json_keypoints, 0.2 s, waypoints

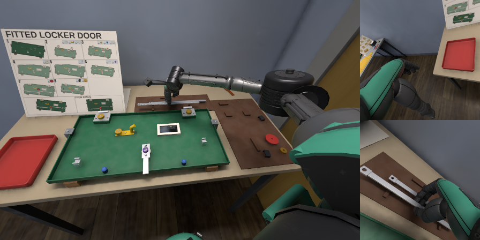R 644 -302 41, 0 0 -100, 93 -36 0, 7, tips 15 37 124, 23 60 125, 6 59 125, -9 41 57, -21 41 52. L 399 399 259, 1 -1 -100, -94 -34 -1, 96, tips 15 12 123, 21 -106 124, 4 -106 125, -13 -107 122, -28 -104 102. Base. Head -30 40. Camera 118 -42 499, 60 -38 -70, -49 -87 5
{"right": {"points": [643.2, -301.9, 161.1, 630.8, -297.1, 41.1, 656.4, -307.0, 41.2], "thumb": [15.3, 37.1, 124.1], "index": [23.5, 59.6, 125.0], "middle": [6.2, 59.3, 125.0], "ring": [-9.4, 40.9, 57.4], "little": [-21.3, 40.5, 52.4]}, "left": {"points": [398.5, 399.4, 379.5, 344.9, 378.8, 259.2, 453.9, 418.6, 259.8], "thumb": [15.1, 12.0, 123.1], "index": [21.1, -105.7, 124.2], "middle": [4.0, -106.2, 125.3], "ring": [-12.5, -106.9, 121.5], "little": [-28.1, -104.4, 102.2]}, "base": [0.0, 0.0, 0.000], "head": [-0.518, 0.692]}

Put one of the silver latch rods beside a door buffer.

{"right": {"points": [642.9, -300.5, 205.8, 633.0, -296.6, 85.8, 651.8, -303.6, 85.7], "thumb": [16.9, 50.6, 119.0], "index": [22.5, 52.6, 123.0], "middle": [6.3, 53.3, 122.4], "ring": [-10.4, 41.9, 56.4], "little": [-21.0, 40.6, 52.2]}, "left": {"points": [397.8, 399.4, 379.7, 344.3, 378.9, 259.4, 453.2, 418.7, 260.1]}, "base": [-0.1, -0.1, 0.000], "head": [-0.517, 0.691]}
